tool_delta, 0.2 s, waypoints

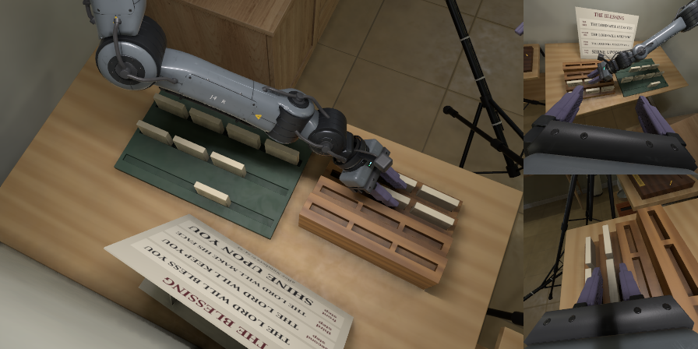R 214 896 285, 68 64 -36, -48 0 -88, 32. L 327 591 487, -62 63 -48, -64 -5 76, 94. Base. Camera 998, -6 94 35, 100 6 0

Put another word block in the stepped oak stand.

R509501481 B500500500
